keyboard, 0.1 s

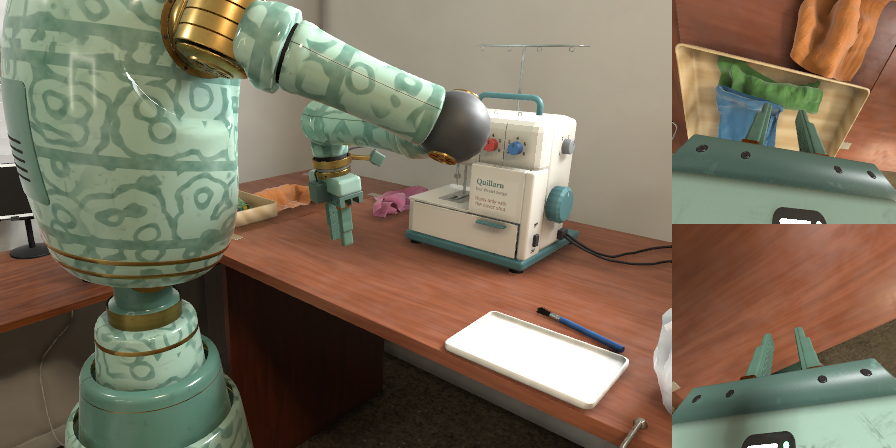R 11 333 962, 12 99 6, 50 -1 -87, 30. L -305 295 1429, 10 99 2, 71 -6 -70, 35. Base. Camera 416, 0 31 95, 100 0 0

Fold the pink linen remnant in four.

L> d21 r1 s6 i1 e1 l1
